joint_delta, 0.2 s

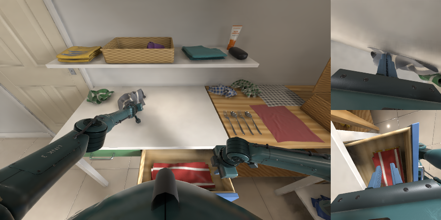R joints 48 61 -84 127 49 -76 -21, 319 -227 854, 10 0 -99, -99 -1 -10, 24. L joints 64 4 -110 14 21 -11 -81, 761 207 843, 85 3 -52, -11 99 -12, 2. Torso joints 470. Base. Head 0 43. Camera 112 0 1404, 73 0 -68, 0 -100 0

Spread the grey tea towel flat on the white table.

R505512508508515506492500 L531575508663458423540498 B500500500 E501499
